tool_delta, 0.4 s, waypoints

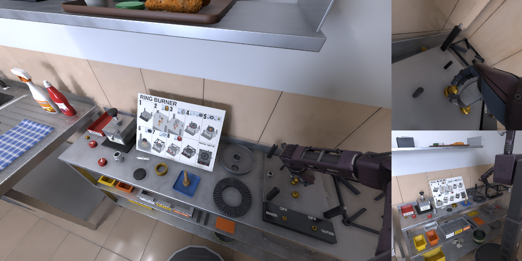R 430 626 286, 0 100 0, 98 0 -19, 19, tips 12 23 104, 21 55 105, 5 55 106, -9 36 47, -18 35 43. Base. Camera 681, 0 74 67, 100 0 0

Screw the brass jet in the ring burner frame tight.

R501500501500500395503t500498500i499502500m500502500r500498504l500499504 B500500500
